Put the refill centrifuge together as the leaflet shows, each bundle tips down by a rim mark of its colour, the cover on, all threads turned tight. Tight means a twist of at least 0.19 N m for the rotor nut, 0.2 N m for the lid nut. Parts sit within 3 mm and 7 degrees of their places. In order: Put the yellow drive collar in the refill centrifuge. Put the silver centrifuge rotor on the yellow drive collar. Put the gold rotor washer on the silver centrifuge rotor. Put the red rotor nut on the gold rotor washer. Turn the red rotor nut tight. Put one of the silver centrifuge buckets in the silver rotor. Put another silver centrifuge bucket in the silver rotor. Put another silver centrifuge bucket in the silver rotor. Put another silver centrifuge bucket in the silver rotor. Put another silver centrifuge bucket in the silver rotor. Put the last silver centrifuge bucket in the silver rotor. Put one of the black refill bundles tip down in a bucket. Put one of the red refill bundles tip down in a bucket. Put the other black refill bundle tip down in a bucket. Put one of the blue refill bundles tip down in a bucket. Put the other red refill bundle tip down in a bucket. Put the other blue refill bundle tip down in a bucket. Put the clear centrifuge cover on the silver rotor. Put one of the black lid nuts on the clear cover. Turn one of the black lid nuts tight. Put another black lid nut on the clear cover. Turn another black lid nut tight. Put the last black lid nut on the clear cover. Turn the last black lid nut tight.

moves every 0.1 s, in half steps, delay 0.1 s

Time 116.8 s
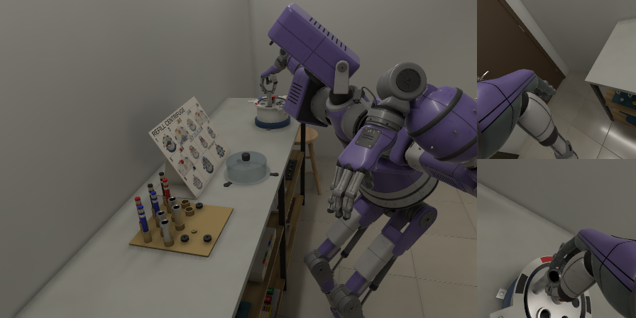C527 R525634707500600500411500546022t515527624i524565625m506564625r490543556e576612636 L545597400500600500575500566096t515512623i521394624m504394625r487393622e617597397

R503552500500500503500
R502552499
R502548499
R502540499
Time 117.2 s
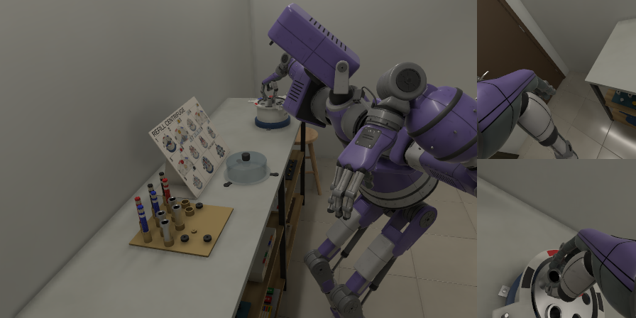C527 R526644707498600499411499546022t515527624i524565625m506564625r490543556e577618634 L545597400500600500575500566096t515512623i521394624m504394625r487393622e617597397

R503522500
hold
R500500500t501521493
hold
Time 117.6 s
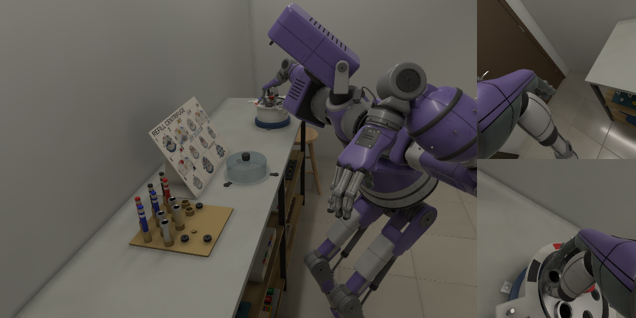C527 R526650707498600499411499546022t515527624i524565625m506564625r490543556e578621633 L545597400500600500575500566096t515512623i521394624m504394625r487393622e617597397

Rt500516496i498491498m500494498
Rt500505499i499497499m500498499
Rt501499500i500501500m500501500
Rt501499500i500501500
